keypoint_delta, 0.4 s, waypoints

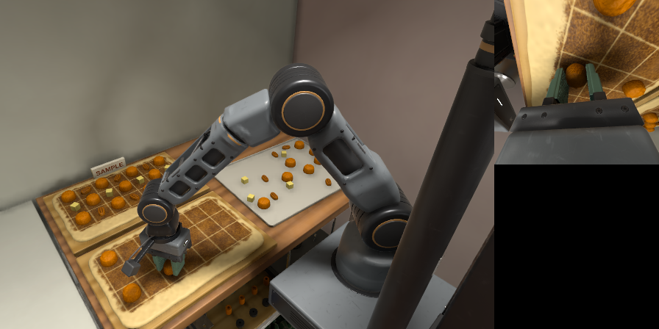R -170 619 508, 0 100 1, -95 0 32, 32. Base. Camera 670, 1 56 83, 100 -1 0

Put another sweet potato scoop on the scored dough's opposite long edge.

R501510500494500502503500499 B500500500
